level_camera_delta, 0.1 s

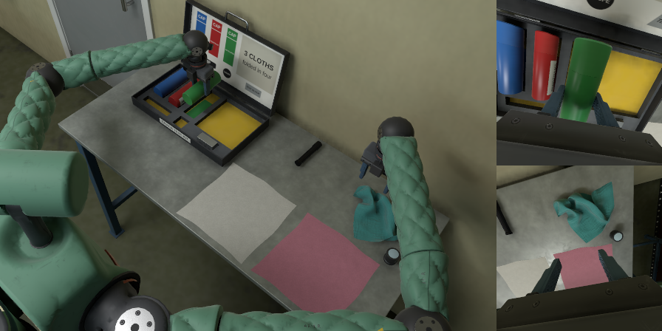R 402 1079 783, 0 100 0, 77 1 -64, 70. L -134 1194 1278, 4 100 4, 77 -1 -64, 51. Base. Camera 1317, 3 79 61, 100 -3 0

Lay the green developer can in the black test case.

R537511474500500500500 L499524508495500505492 B500500500
